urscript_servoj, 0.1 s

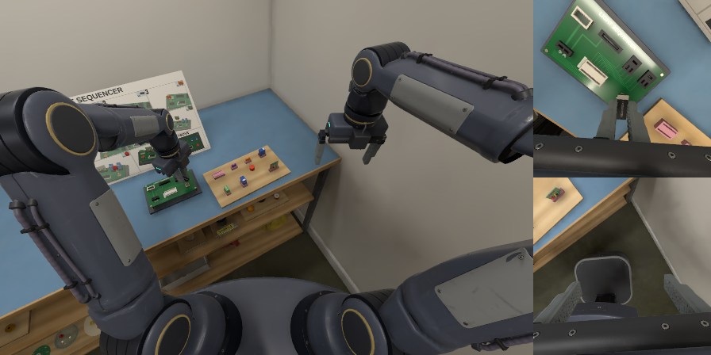R joints -9 9 10 95 -21 83 22, 403 -190 251, 0 0 -100, 0 -100 0, 110. L joints -15 31 -27 95 -8 54 62, 480 276 78, 0 0 -100, 92 -40 0, 13. Torso joints 446. Camera 47 0 651, 60 0 -80, -1 -100 0
servoj([-0.1545, 0.1649, 0.1694, 1.6535, -0.3611, 1.4504, 0.3898]) # right
rq_move(0) # right
servoj([-0.2609, 0.5340, -0.4719, 1.6655, -0.1356, 0.9429, 1.0895]) # left
rq_move(225) # left
set_torso([0.446])

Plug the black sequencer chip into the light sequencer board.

servoj([-0.2879, 0.5219, -0.5545, 1.6891, -0.0927, 0.9301, 1.3245]) # left
rq_move(255) # left
